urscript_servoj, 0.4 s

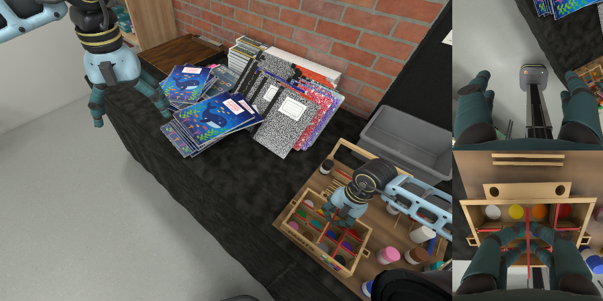R joints -32 63 5 115 -122 75 -15, 310 -397 81, -1 3 -100, -81 -58 -1, 0, tips 19 -7 130, 19 7 131, -19 8 130, -19 -6 131. L joints 110 26 -94 82 -73 97 -34, 503 96 426, 0 0 -100, 0 -100 0, 112, tips 19 66 131, 19 -66 131, -19 -66 131, -19 66 131. Torso joints 764. Base. Camera 128 -18 718, 62 -13 -78, -21 -98 0
servoj([-0.5635, 1.1082, 0.0945, 2.0098, -2.1333, 1.3078, -0.2681]) # right
rq_move(255) # right
set_thumb([0.019, -0.007, 0.130]) # right
set_index([0.019, 0.007, 0.131]) # right
set_middle([-0.019, 0.008, 0.130]) # right
set_ring([-0.019, -0.006, 0.131]) # right
servoj([1.9277, 0.4603, -1.6423, 1.4374, -1.2654, 1.7003, -0.5853]) # left
rq_move(0) # left
set_thumb([0.019, 0.066, 0.131]) # left
set_index([0.019, -0.066, 0.131]) # left
set_middle([-0.019, -0.066, 0.131]) # left
set_ring([-0.019, 0.066, 0.131]) # left
set_torso([0.764])
set_base([0.000, 0.000, 0.0000])

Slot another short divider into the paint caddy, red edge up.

servoj([-0.5602, 1.1042, 0.0758, 2.0137, -2.1647, 1.2967, -0.2526]) # right
set_thumb([0.019, 0.012, 0.120]) # right
set_index([0.019, -0.023, 0.111]) # right
set_middle([-0.019, -0.021, 0.111]) # right
set_ring([-0.019, 0.021, 0.112]) # right
set_base([0.000, 0.000, 0.0005])
